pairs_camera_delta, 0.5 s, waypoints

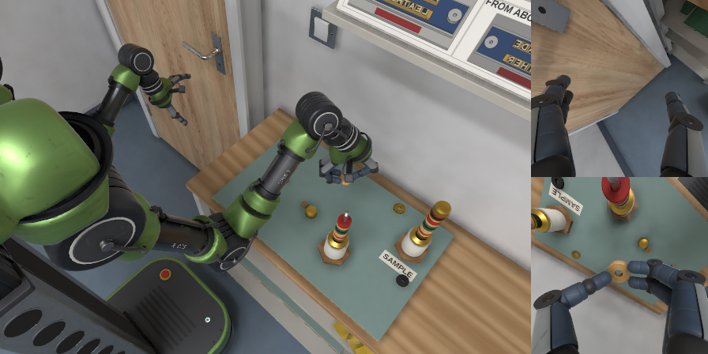R 193 4 887, 9 55 83, -99 0 11, 19, tips 0 -18 129, 12 18 131, -12 18 131. L -267 -255 1208, 38 -3 92, -2 100 4, 126, tips 0 75 145, 12 -74 147, -12 -74 147. Base. Camera 1775, -2 -56 -83

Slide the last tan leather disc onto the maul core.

R: position x=-10 y=+42 z=-88 rotation rx=-0.2 ry=+0.4 rz=-0.2 grip=-15 thumb thumb_x=+0 thumb_y=+10 thumb_z=-5 index index_x=+0 index_y=-8 index_z=-4 middle middle_x=+0 middle_y=-8 middle_z=-4 | L: position x=+0 y=+0 z=+0 | base forward=+0 left=+0 turn_left=+0.0
